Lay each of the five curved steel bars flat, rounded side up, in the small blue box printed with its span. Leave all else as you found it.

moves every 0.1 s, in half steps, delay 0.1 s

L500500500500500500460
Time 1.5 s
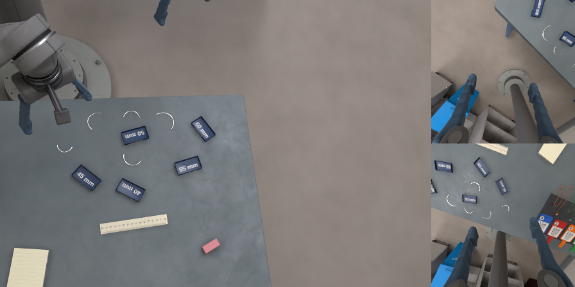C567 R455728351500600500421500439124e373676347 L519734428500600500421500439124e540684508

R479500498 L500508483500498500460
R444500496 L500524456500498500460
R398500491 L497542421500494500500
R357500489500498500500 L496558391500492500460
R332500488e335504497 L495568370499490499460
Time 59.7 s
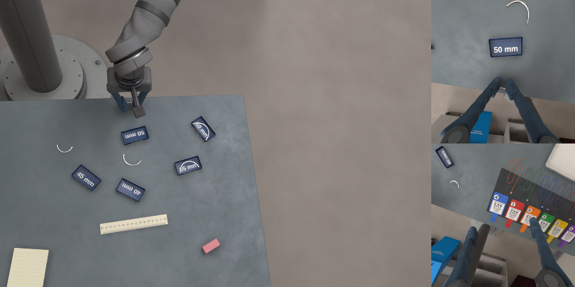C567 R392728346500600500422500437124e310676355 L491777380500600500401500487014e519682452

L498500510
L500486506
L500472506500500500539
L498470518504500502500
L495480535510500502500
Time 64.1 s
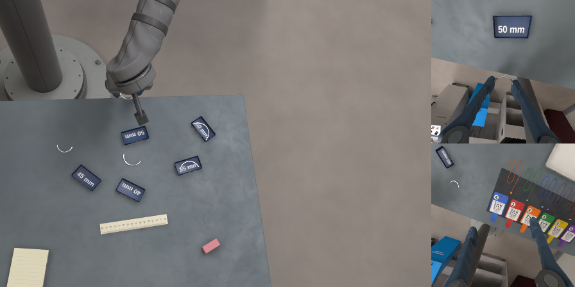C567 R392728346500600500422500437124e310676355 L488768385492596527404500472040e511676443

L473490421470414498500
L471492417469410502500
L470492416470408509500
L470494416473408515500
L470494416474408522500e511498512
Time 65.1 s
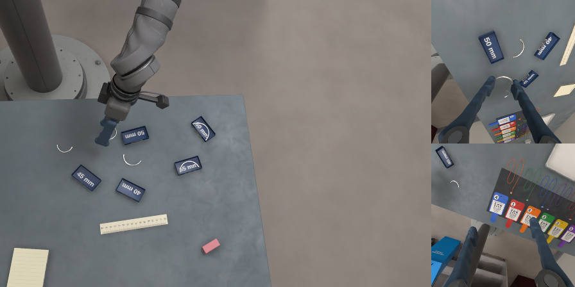C567 R392728346500600500422500437124e310676355 L476766351471591471501470405040e513675445

L471502417486418552500e496530498
L470502416487420556500e493536496
L470502416488424561500
L470504418490428562500
L475506427493438559500
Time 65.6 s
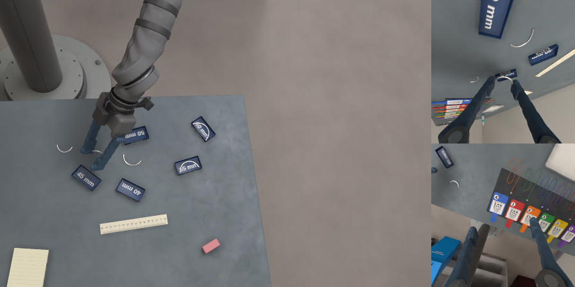C567 R392728346500600500422500437124e310676355 L470766334462575446561476425040e511684444

L480508441493450551500
L488506461496468534500
hold
L499502493498494507500
hold
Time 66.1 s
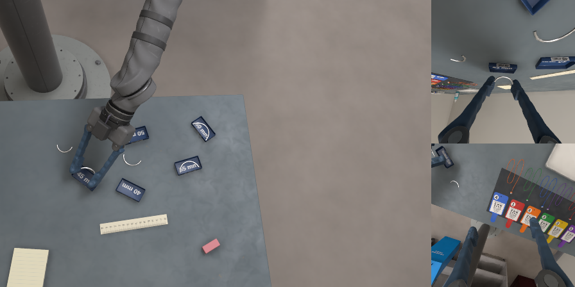C567 R392728346500600500422500437124e310676355 L467767326460564435580491441040e509692443

L500502500499498501500
hold
hold
hold
L500510497
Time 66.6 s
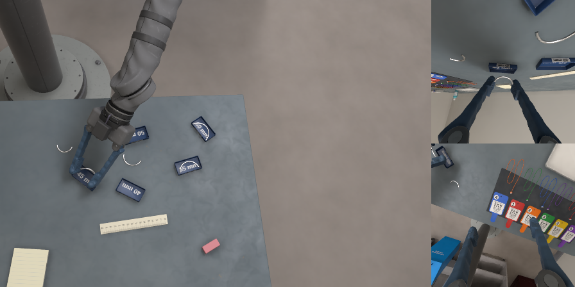C567 R392728346500600500422500437124e310676355 L467767326460564434581491442040e509692444

L497518494
L497524494
L497524497
L501518499499498499500
L500514500
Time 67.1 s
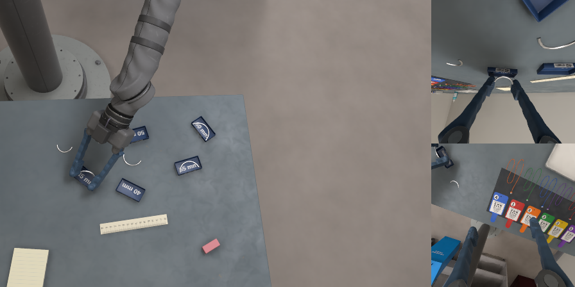C567 R392728346500600500422500437124e310676355 L467771325460564434581491442040e507696443

hold
hold
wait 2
L500500500500500500510
hold
hold
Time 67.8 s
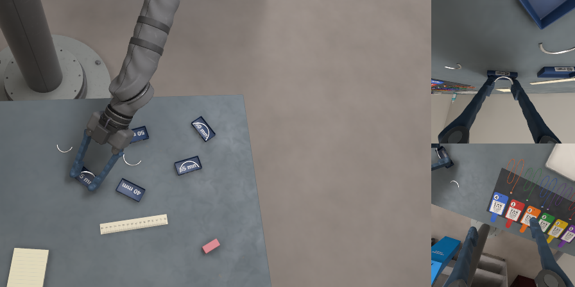C567 R392728346500600500422500437124e310676355 L467772325461564434581491443040e507696443

hold
hold
hold
L499494501510502496500
L499480501526502487500
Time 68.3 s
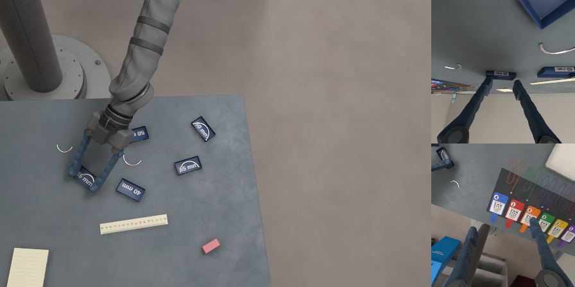C567 R392728346500600500422500437124e310676355 L467772325461565435581491442050e507695443

L500468503546502473508
L505460506562500461500
L510458507566498457500
L508466506549498467500
hold
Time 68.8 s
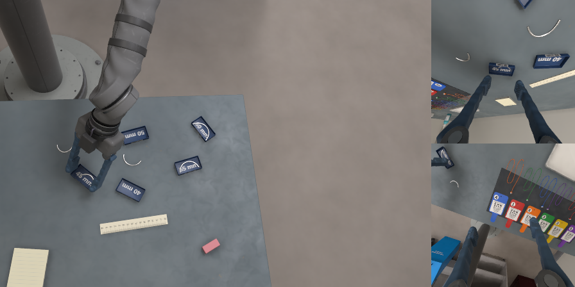C567 R392728346500600500422500437124e310676355 L467765326477590463579495439058e490678429

hold
L501498501
hold
hold
hold
L491496514503520489460
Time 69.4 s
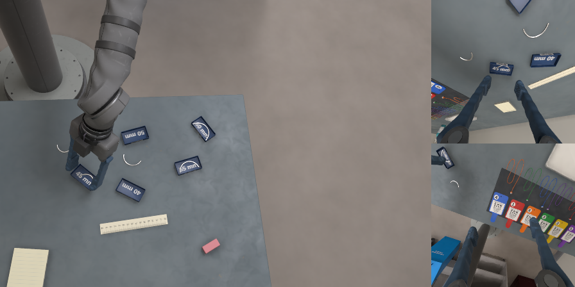C567 R392728346500600500422500437124e310676355 L468764327480592467579496439058e487677427

L482490528506542478460
L470492544512568466460
L464498558518588461500
L460512565522600460460e461510485
L460522568527604461474e454524483
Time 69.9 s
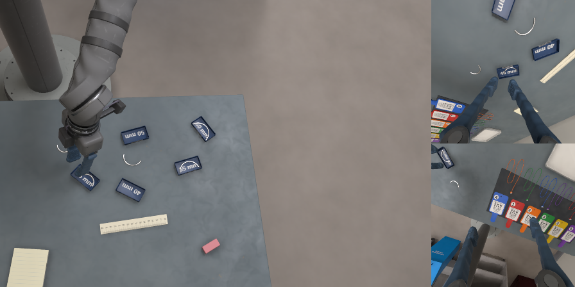C567 R392728346500600500422500437124e310676355 L462764335489598482542488410018e483675425

L461534561526594470500e448534483
L470536550525578477500
L481528532517550486500
L490514518510526493500
hold
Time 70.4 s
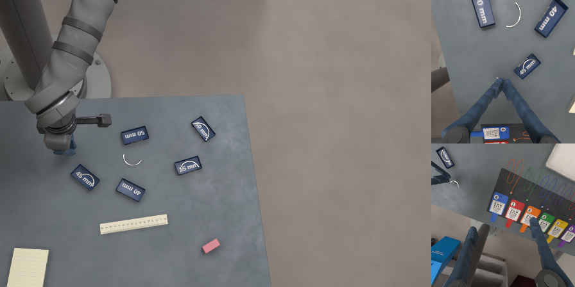C567 R392728346500600500422500437124e310676355 L457769344500600500492499400000e475680423

hold
L500500500
hold
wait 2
L484524504500504500500
L472546505500506500500
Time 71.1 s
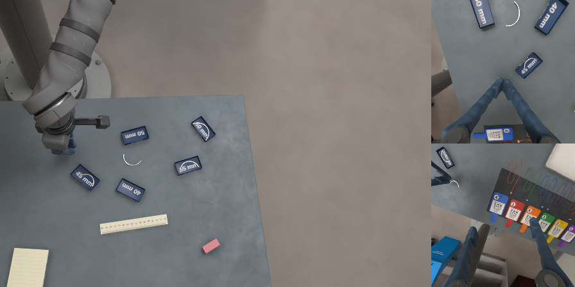C567 R392728346500600500422500437124e310676355 L456769345500600500491500400000e474681422

L470554506
L482542504e490536501
L493524504
L498510507
L501506516
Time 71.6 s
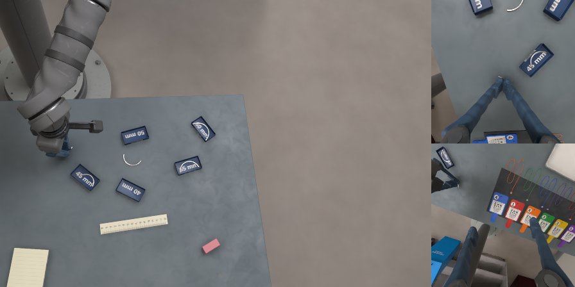C567 R392728346500600500422500437124e310676355 L452777346500600500489500401000e472686423

L504506524
L503506533
L505506534
L503506535
L503506535
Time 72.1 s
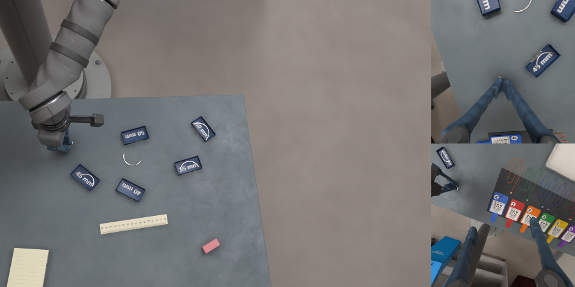C567 R392728346500600500422500437124e310676355 L453777350500600499489500401000e480683425

L503506535
L503506535
L503506530
L502502523
L501484513
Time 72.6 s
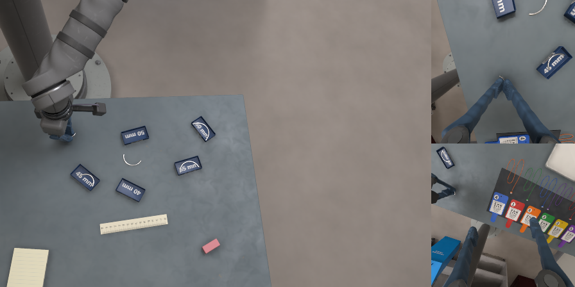C567 R392728346500600500422500437124e310676355 L453777356500600499489499401000e487680427

L500464506501504501506
L501458499500522500500
L502470493500544500500
L503486489500572500500
L503492486500592500500
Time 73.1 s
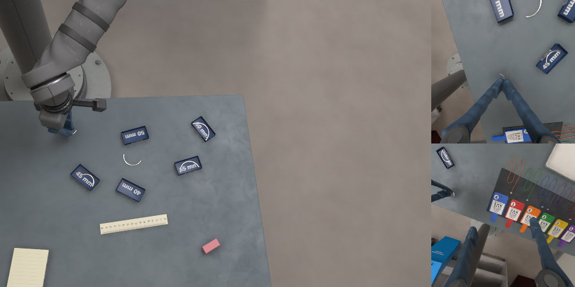C567 R392728346500600500422500437124e310676355 L453772357500600500474500403005e488678428

L503494486500604500500
L505494485500610500500
L505494485500612500500e490520498
L503494483500610500500
L503494486499598499500
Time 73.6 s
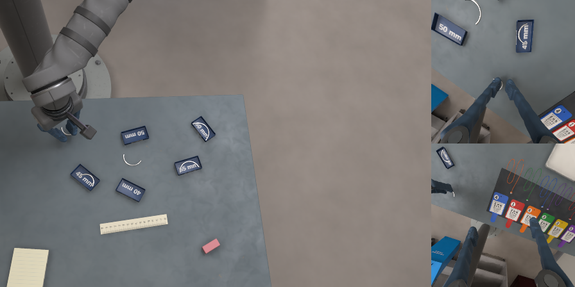C567 R392728346500600500422500437124e310676355 L454770354499600500416499446012e487683428

L503496489499580499500
L502498493499552499500
hold
L501500499501510499500
hold
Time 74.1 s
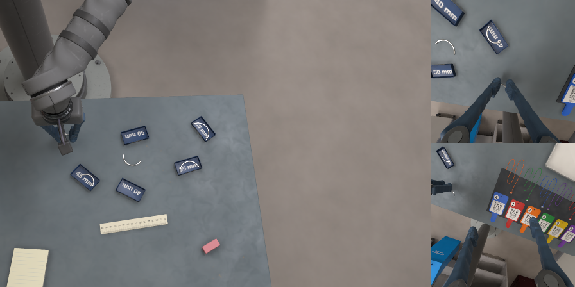C567 R392728346500600500422500437124e310676355 L455770352500600500401500488012e486685427

L500500500
hold
hold
L496524501500516500500
L493544504499530501500
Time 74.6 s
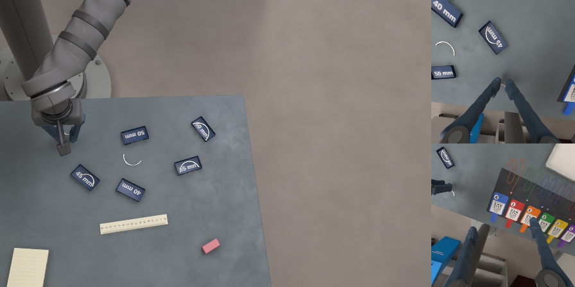C567 R392728346500600500422500437124e310676355 L455770352500600500401500490012e486686427

L493550504499528501500
L497538503
L498522504500506500500
L501510507
L501506516500494500500
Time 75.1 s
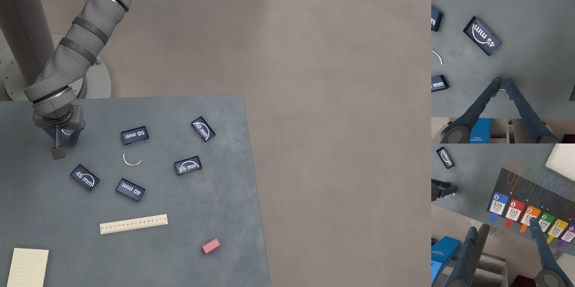C567 R392728346500600500422500437124e310676355 L454777353500600500400500502012e485691428

L503506527500486500500
L503506535500480500500
L505506540500478500500
L503506538500482500500
L500506538
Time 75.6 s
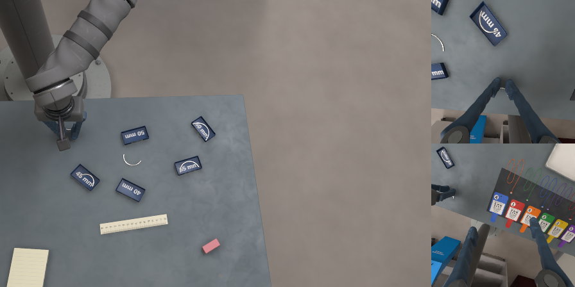C567 R392728346500600500422500437124e310676355 L454777359500600499400500491012e491689430

L497506538
L497506538
L497506538
L498506535
L498506527
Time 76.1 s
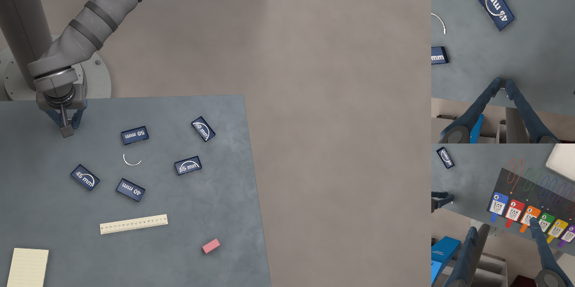C567 R392728346500600500422500437124e310676355 L454777365500600499401500489012e497687434

hold
hold
hold
hold
hold
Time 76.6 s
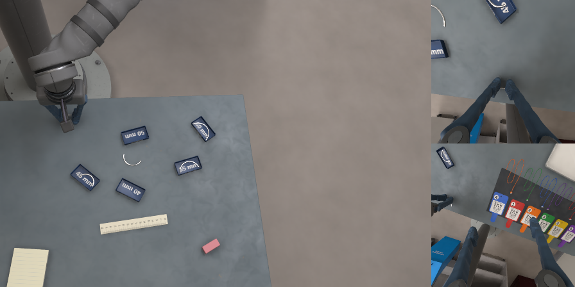C567 R392728346500600500422500437124e310676355 L454777367500600499401500489012e498687434

L500506503501496501500
L501506510501484501500e504490502
L502506520500468500500e510486505
L502506528500458500500
L500504535500452500500
L500504535501450501500
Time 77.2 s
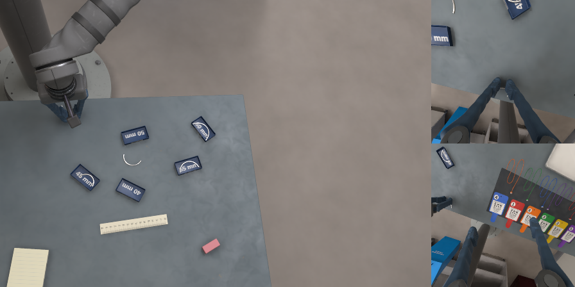C567 R392728346500600500422500437124e310676355 L454777371500600499405500469012e500684435

L498504535501452501500
L493504534501458501500
L491504531500466500500
L494502522
L494500514
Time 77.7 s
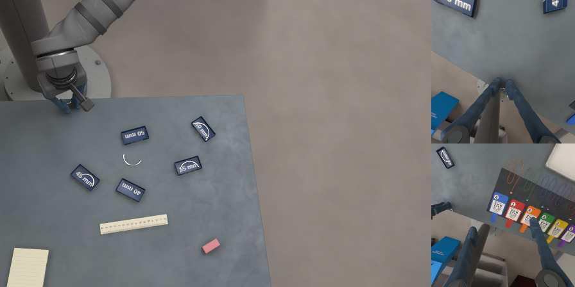C567 R392728346500600500422500437124e310676355 L453777377500600500417500444012e503681437

L497486506500496500500
L497472503503500500536
L496470507513512502500
L491480514524528505500
L489492521532538508500
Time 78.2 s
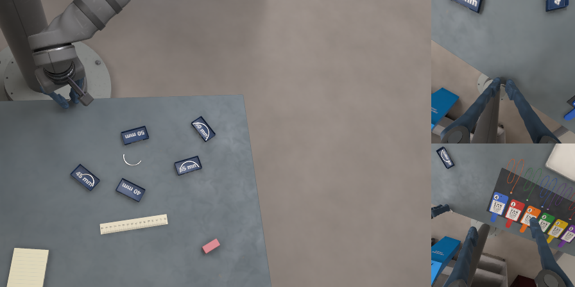C567 R392728346500600500422500437124e310676355 L452773379499600505415502448012e502679436

L487496524537542510500
L487498524536542512500
L485498525538542514500
L485498525538542517500
L487498524535538517500
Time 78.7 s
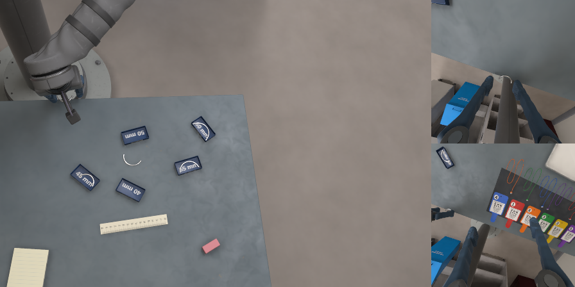C567 R392728346500600500422500437124e310676355 L450773384496595531403504476048e493684431

L491498517524528513500
L495500510
hold
hold
hold
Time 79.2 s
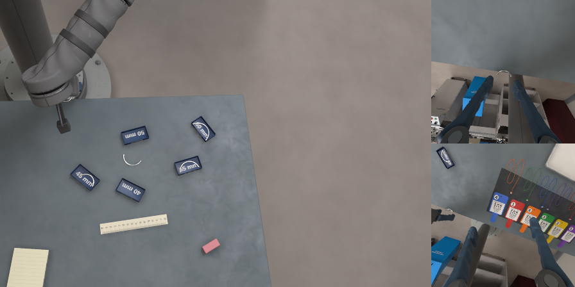C567 R392728346500600500422500437124e310676355 L448772386495591541401500489048e489686429

L500514500501502499500
L501528501501504499500
L501536501
L501532501
L500520500
hold
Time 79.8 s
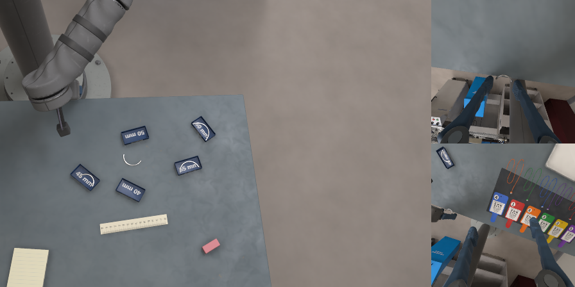C567 R392728346500600500422500437124e310676355 L449778386496590542400500490048e487690429

hold
hold
L500500500500500500484
hold
hold
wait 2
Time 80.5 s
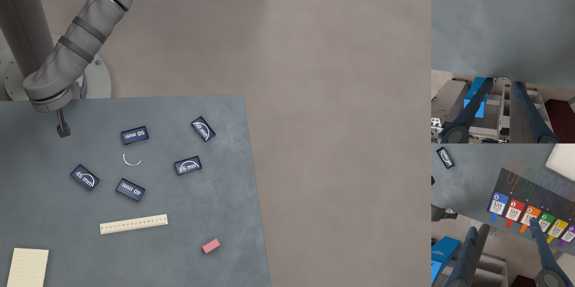C567 R392728346500600500422500437124e310676355 L449778386496591542400500490039e487691429

hold
hold
L500490500500500500497
L501474499
L502452493
L502438484
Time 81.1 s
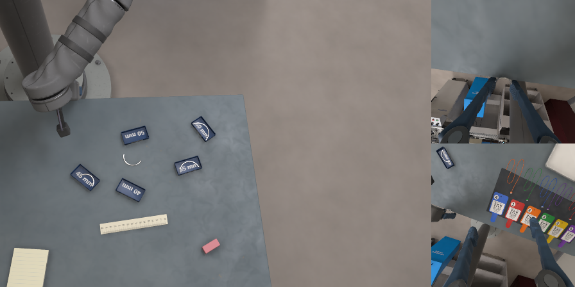C567 R392728346500600500422500437124e310676355 L449776386496591542400500490035e487688429

L500448486
hold
hold
hold
hold
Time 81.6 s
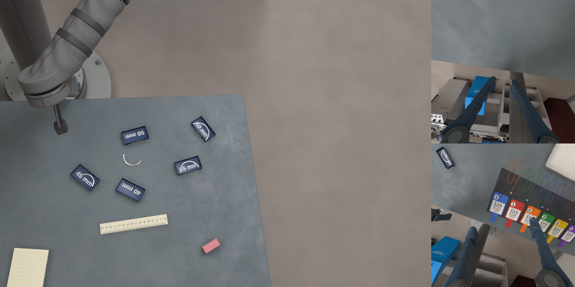C567 R392728346500600500422500437124e310676355 L449768384496591542400500490035e487684428

L513498485492482494500
L525494465482462490500
L543492443472438485500
L552492426465422483500
L559492417464410485500
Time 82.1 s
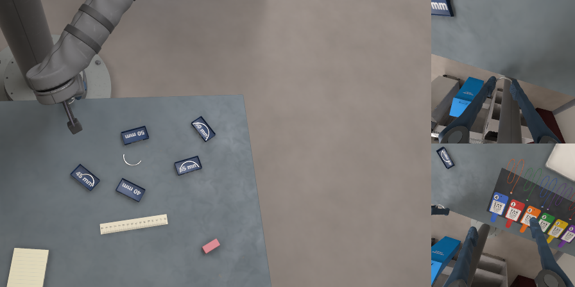C567 R392728346500600500422500437124e310676355 L454767377493595529407505463035e493681430

L561492413462404489500
L561492413460402496500
L562494411460400502500
L562496411461400512500e551486537
L560496413464400517500e547494535
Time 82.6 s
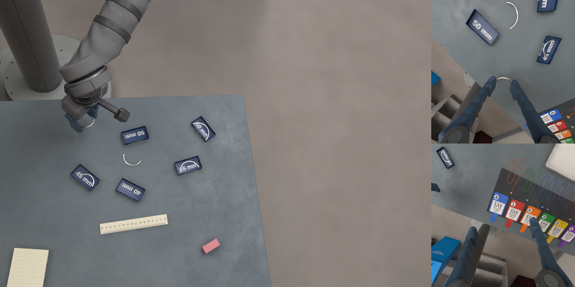C567 R392728346500600500422500437124e310676355 L466766359488599496453491412035e502677436

L562496411464402523500e543502534
L561498413465404530500e539512532
L562500411465406536500
L563500413468408542500
L562502414469410549500
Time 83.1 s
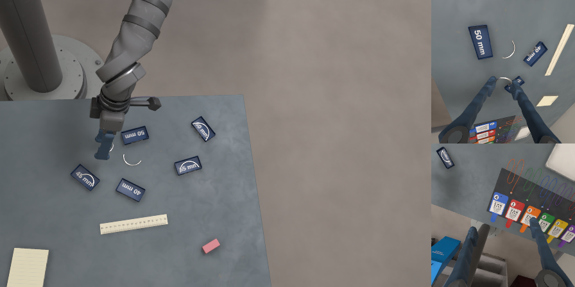C567 R392728346500600500422500437124e310676355 L479766341482591463522467408035e509679442

L562502414469412554500
L562504414470416561500
L562506414471420563500
L556508425476432562500
L546508438479446553500
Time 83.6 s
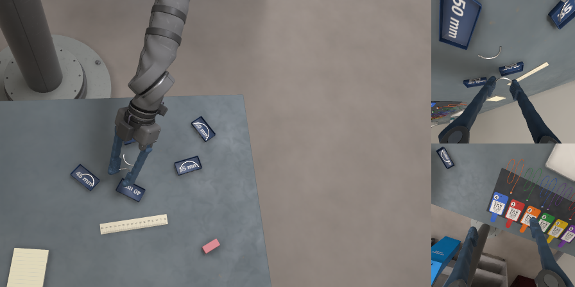C567 R392728346500600500422500437124e310676355 L491767324478573435579475445035e510692445

L531508460486466535500
hold
hold
hold
L500500500497498500500
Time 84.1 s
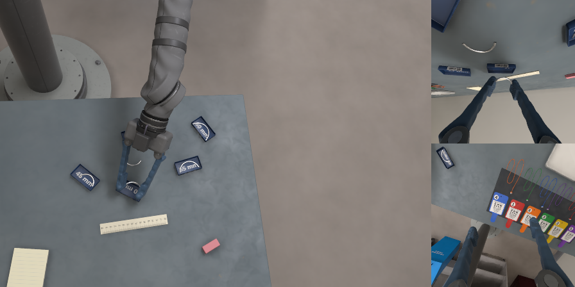C567 R392728346500600500422500437124e310676355 L495767319477565428590485458035e508698445

L500500500
hold
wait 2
L499510499500498500500
L500520497500496500500
L499526499
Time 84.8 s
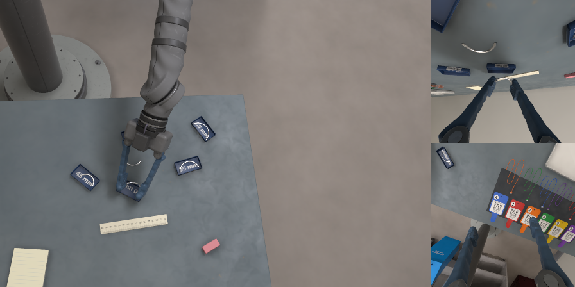C567 R392728346500600500422500437124e310676355 L495768319478565427590485460035e508699445

L500524500500496500500
L500518500
L500514500
hold
hold
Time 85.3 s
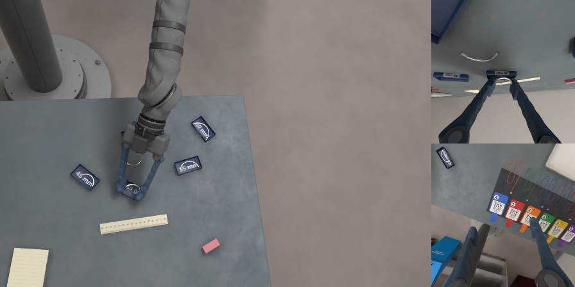C567 R392728346500600500422500437124e310676355 L495772319479565427591485461035e507701445

hold
L500500500500500500510
hold
hold
hold
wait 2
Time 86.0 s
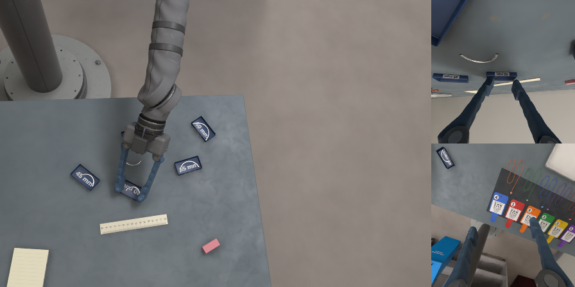C567 R392728346500600500422500437124e310676355 L495772319480565427591485461045e507701445

L500498500503500500500
L500486500511500497500
L501472501521500494514
L501458501534500490500
L501452504543500487500
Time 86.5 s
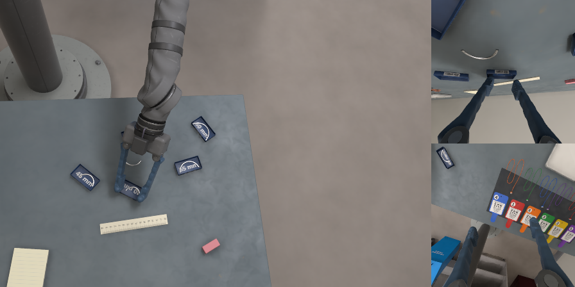C567 R392728346500600500422500437124e310676355 L495770319481570431591486460045e505695441

L501462504536500491500
hold
hold
L500498500504500499500
L497498500501500499500
